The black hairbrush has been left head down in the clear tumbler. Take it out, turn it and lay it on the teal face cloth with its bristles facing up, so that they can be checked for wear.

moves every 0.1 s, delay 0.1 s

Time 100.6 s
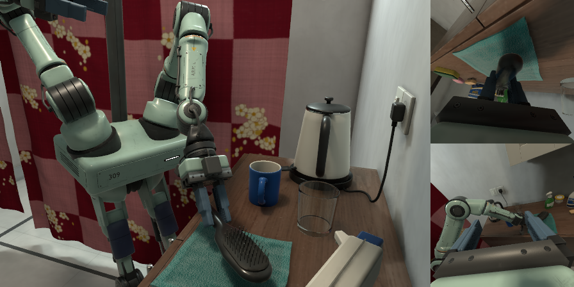C519 R436486426596528494489517402094e352480498 L499586379524575439590506544027e483490470

L502517492
L502509496
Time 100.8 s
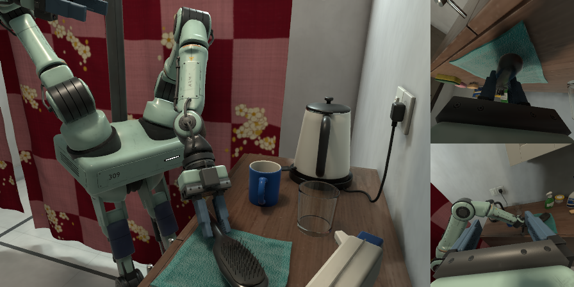C519 R436486426596528494489517402094e352480498 L499590378525574438592502539027e484493467

L501504498
hold
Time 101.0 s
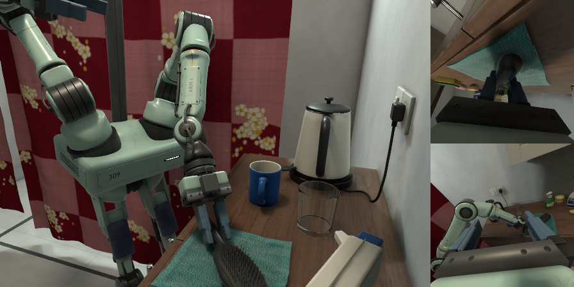C519 R436486426596528494489517402094e352480498 L500592377526574438592501539027e485495466

hold
hold
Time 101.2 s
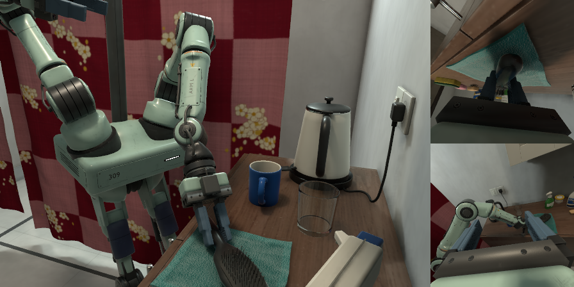C519 R436486426596528494489517402094e352480498 L500593377525574437592501539027e485496466

L500500500
L500502500499500499500
L500504500
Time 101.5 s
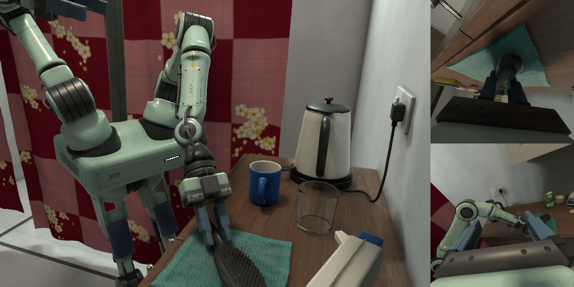C519 R436486426596528494489517402094e352480498 L500593377526574437592501539027e485496466

L500506500
L500507500
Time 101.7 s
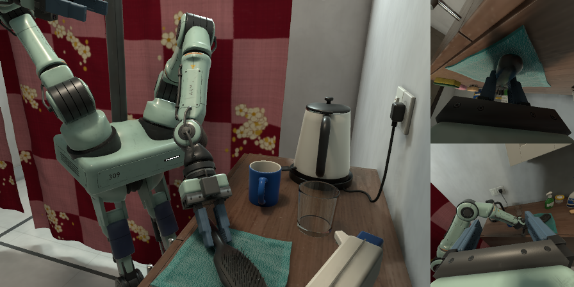C519 R436486426596528494489517402094e352480498 L500594377526573437592500539027e486496465

L500507500
L500508500
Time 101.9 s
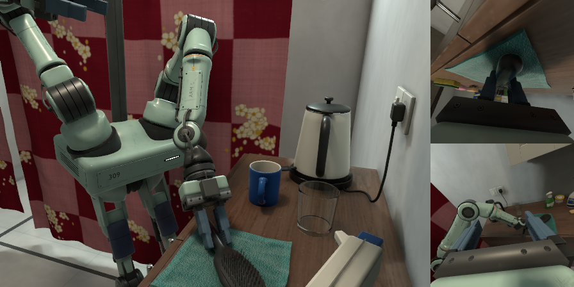C519 R436486426596528494489517402094e352480498 L500595377526573437592500539027e486497465

L500500500500500500500
hold
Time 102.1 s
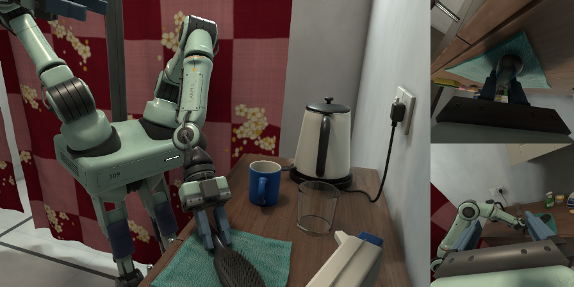C519 R436486427596528494489516402094e352480498 L500595377527572436592500539027e487498465

hold
hold
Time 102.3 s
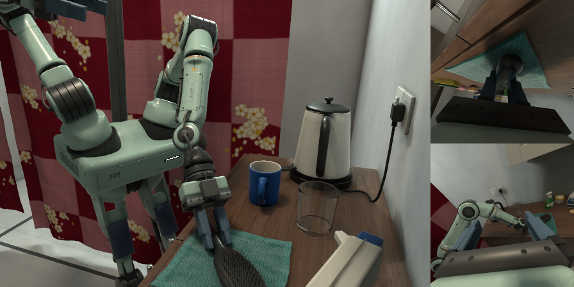C519 R436486426596528494489517402094e352480498 L500595377526573436592500539027e487498465

hold
hold
L500500500501500500510
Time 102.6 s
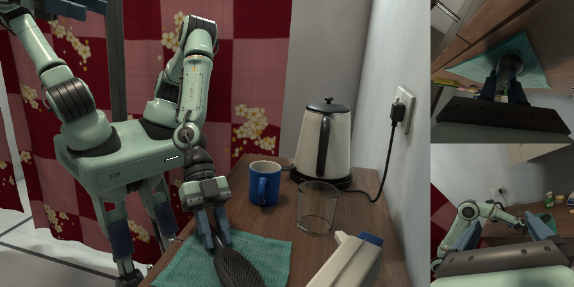C519 R436486426596528494489517402094e352480498 L500595377526573436592500539027e487498465

L500500500501500501509
hold
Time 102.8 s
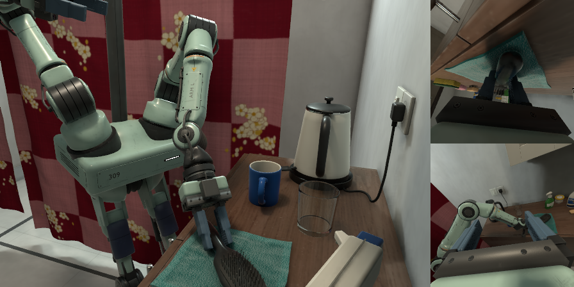C519 R436486426596528494489517402094e352480498 L500595377526573437592500539036e487497465

hold
hold
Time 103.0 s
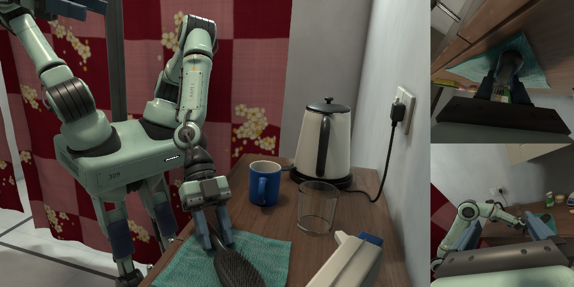C519 R436486426596528494489517402094e352480498 L500595377526573437592501539036e487497465

L500499500
L500499500500500500508
L500496500
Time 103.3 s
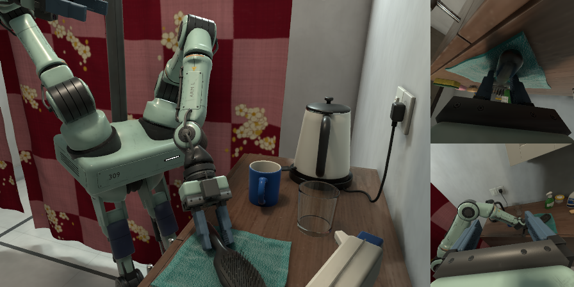C519 R436486426596528494489517402094e352480498 L500595377526573437592501539036e487497465

L499493501500500500528
L499485502
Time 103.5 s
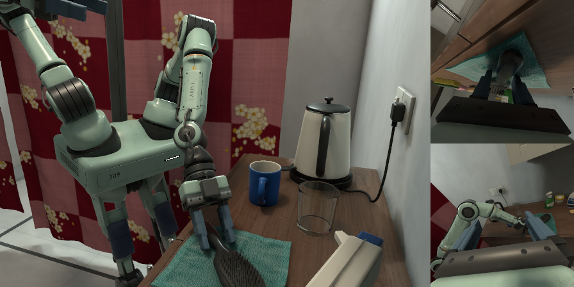C519 R436486426596528494489517402094e352480498 L500594377526573437592501539044e486497465

L498476504500500500523
L497465507
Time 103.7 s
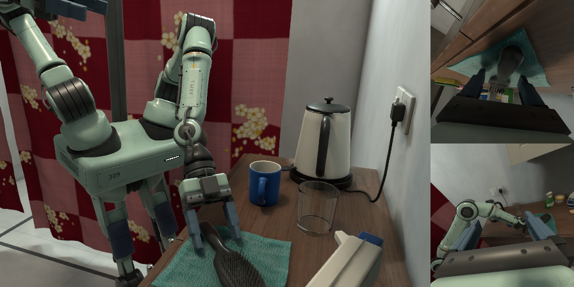C519 R436486426596528494489517402094e352480498 L500593377526573437592501539071e486496466

L495456510e479467520
L495453512e479466523
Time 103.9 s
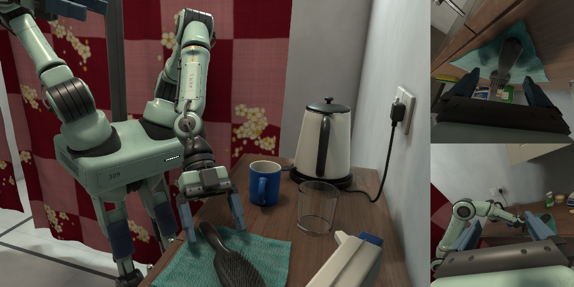C519 R436486426596528494489517402094e352480498 L499588378526573437592501539094e484492468

L494455513
L496464511
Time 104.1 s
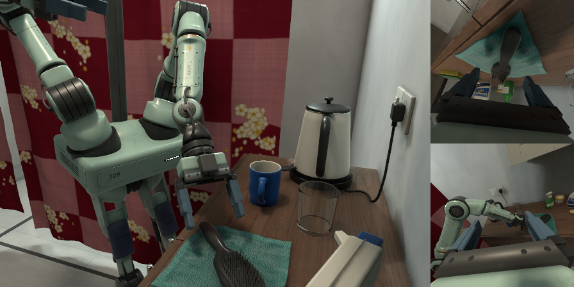C519 R436486426596528494489517402094e352480498 L499581379526573437592501539094e481487471

L497475509
L499485505
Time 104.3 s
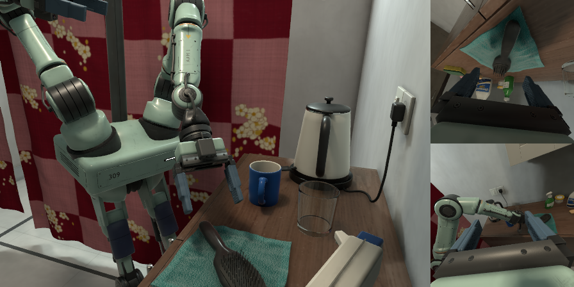C519 R436486426596528494489517402094e352480498 L498574381526573437592501539094e479482475

hold
L499497501
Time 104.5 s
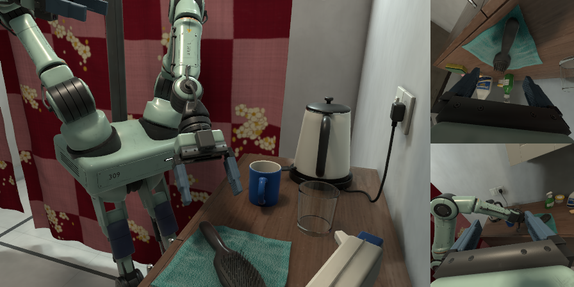C519 R436486426596528494489517402094e352480498 L498571383526573437592501539094e479480477

hold
hold
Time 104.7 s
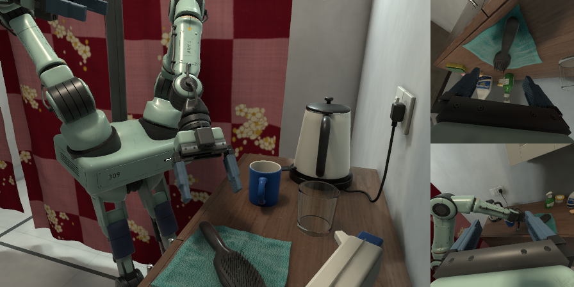C519 R436486426596528494489517402094e352480498 L497570383526573437592501539094e479480478

hold
hold
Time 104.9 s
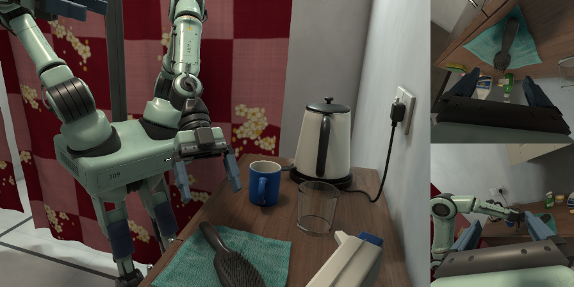C519 R436486426596528494489517402094e352480498 L497570383526573437592501539094e479480478

hold
hold
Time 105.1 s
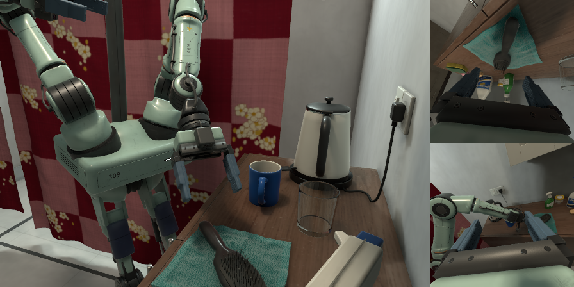C519 R436486426596528494489517402094e352480498 L497570383526573437592501539094e479480478

hold
hold
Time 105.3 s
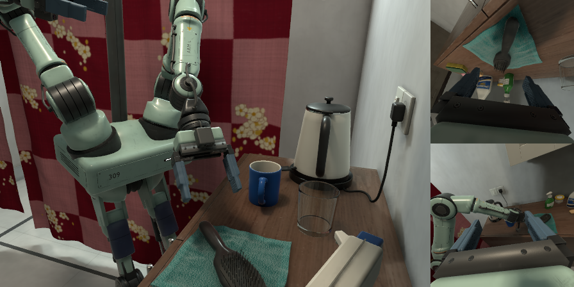C519 R436486426596528494489517402094e352480498 L497570383526573437592501539094e479480478

hold
hold
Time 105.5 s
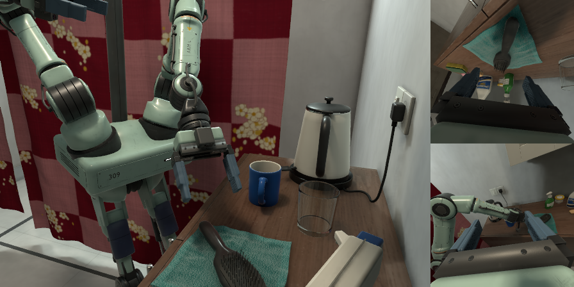C519 R436486426596528494489517402094e352480498 L497570383526573437592501539094e479480478

done
